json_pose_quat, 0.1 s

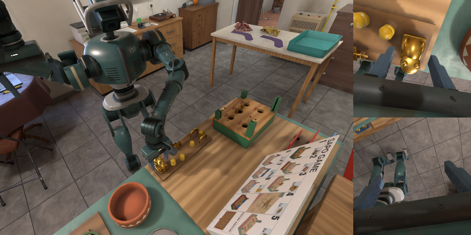R 329 -318 444, 0 0 -100, 0 -100 0, 110. L 538 -66 72, 0 0 -100, 17 -99 0, 62. Base. Camera 954 -198 712, -64 36 -68, 54 84 -7
{"right": {"position": [0.329, -0.318, 0.444], "rotation": [0.000, -1.000, 0.001, 0.000], "gripper": 0.110}, "left": {"position": [0.538, -0.066, 0.072], "rotation": [0.001, -0.996, -0.086, 0.001], "gripper": 0.062}, "base": [0.000, 0.000, 0.000]}

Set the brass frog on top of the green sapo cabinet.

{"left": {"position": [0.539, -0.065, 0.045], "rotation": [0.001, -0.996, -0.086, 0.000]}}
